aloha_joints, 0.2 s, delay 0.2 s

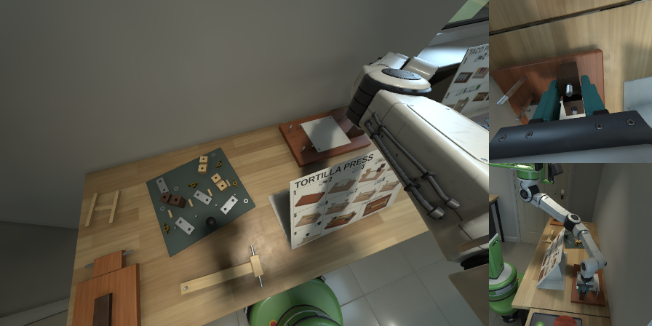R joints 17 72 92 43 -79 -75 -152, 782 -432 86, 0 0 -100, -100 -1 0, 35. Torso joints 578. Base. Head -17 63. Camera 503 176 619, 43 -13 -89, -29 -96 0
[0.299, 1.253, 1.614, 0.743, -1.386, -1.306, -2.658, 0.37, 0.578, 0.000, 0.000, 0.000, -0.299, 1.100]

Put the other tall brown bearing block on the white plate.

[0.283, 1.271, 1.608, 0.782, -1.385, -1.331, -2.676, 0.47, 0.579, 0.000, 0.000, 0.000, -0.298, 1.100]
